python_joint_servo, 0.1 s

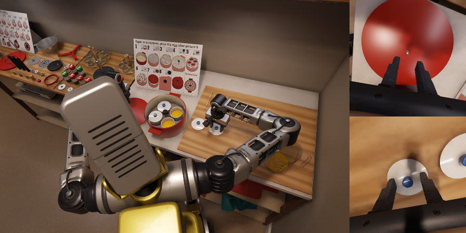R joints 74 68 -88 110 -101 79 -97, 396 -312 32, 0 0 -100, 65 76 0, 45. L joints 94 10 -114 38 111 -79 -90, 612 154 89, 0 0 -100, 90 -43 0, 30. Torso joints 380. Base. Camera -163 -129 964, 59 2 -81, -12 -99 -12
right.servo_j([1.283, 1.182, -1.542, 1.917, -1.756, 1.384, -1.686])
right.gripper.move(0.045)
left.servo_j([1.637, 0.181, -1.982, 0.667, 1.930, -1.378, -1.574])
left.gripper.move(0.030)
torso.move(0.380)
base.move(0.000, 0.000, 0.000)

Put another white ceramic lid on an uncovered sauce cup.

right.gripper.move(0.005)
